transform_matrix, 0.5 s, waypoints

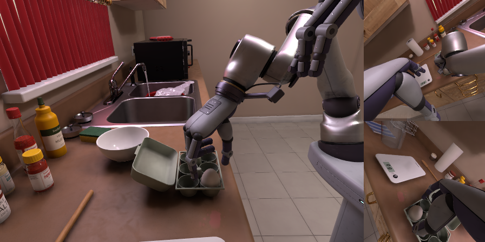R 606 86 72, -1 0 -100, 94 34 0, 42, tips 17 6 137, 26 93 138, 6 37 99, -11 30 88. L 429 176 293, 0 0 -100, -100 0 0, 106, tips 17 12 136, 28 -115 137, 5 -116 138, -18 -116 134. Camera 704 469 349, -11 -91 -39, -99 13 -5
right matrix: -0.337 0.942 -0.005 0.606 0.942 0.337 0.005 0.086 0.006 -0.003 -1.000 0.072; gripper: 0.042; thumb: 0.017 0.006 0.137; index: 0.026 0.093 0.138; middle: 0.006 0.037 0.099; ring: -0.011 0.030 0.088
left matrix: 0.000 -1.000 0.000 0.429 -1.000 0.000 0.000 0.176 0.000 0.000 -1.000 0.293; gripper: 0.106; thumb: 0.017 0.012 0.136; index: 0.028 -0.115 0.137; middle: 0.005 -0.116 0.138; ring: -0.018 -0.116 0.134

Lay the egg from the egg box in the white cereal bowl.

right matrix: -0.336 0.942 -0.005 0.605 0.942 0.336 0.006 0.086 0.007 -0.002 -1.000 0.050; gripper: 0.032; thumb: 0.017 0.012 0.137; index: 0.026 0.083 0.138; middle: 0.005 0.037 0.099; ring: -0.011 0.031 0.088
